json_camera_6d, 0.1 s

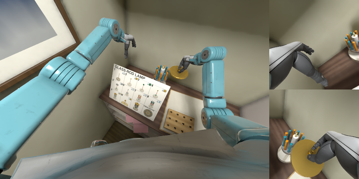R 310 -136 614, -17 55 82, 14 -81 57, 8, tips 16 29 124, 15 60 126, 7 45 63. L -29 -259 602, 10 47 88, -46 80 -38, 96, tips 15 12 123, 21 -106 124, 4 -106 125. Base. Camera 701, 0 -57 -82
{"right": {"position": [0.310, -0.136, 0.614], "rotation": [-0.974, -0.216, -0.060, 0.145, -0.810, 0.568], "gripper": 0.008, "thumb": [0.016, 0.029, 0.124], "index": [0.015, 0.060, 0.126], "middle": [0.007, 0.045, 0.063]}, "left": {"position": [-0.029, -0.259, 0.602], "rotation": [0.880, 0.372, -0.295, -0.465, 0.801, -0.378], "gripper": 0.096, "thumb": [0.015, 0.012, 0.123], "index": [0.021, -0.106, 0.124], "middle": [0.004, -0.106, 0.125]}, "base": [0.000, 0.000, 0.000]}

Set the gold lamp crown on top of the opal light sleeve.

{"right": {"position": [0.269, -0.172, 0.622], "rotation": [-0.973, -0.221, -0.063, 0.148, -0.812, 0.564], "gripper": 0.000, "thumb": [0.017, 0.046, 0.119], "index": [0.019, 0.044, 0.120], "middle": [0.007, 0.045, 0.063]}, "left": {"position": [-0.029, -0.259, 0.602], "rotation": [0.880, 0.372, -0.296, -0.465, 0.801, -0.377], "gripper": 0.096, "thumb": [0.015, 0.012, 0.123], "index": [0.021, -0.106, 0.124], "middle": [0.004, -0.106, 0.125]}, "base": [0.000, 0.000, 0.000]}
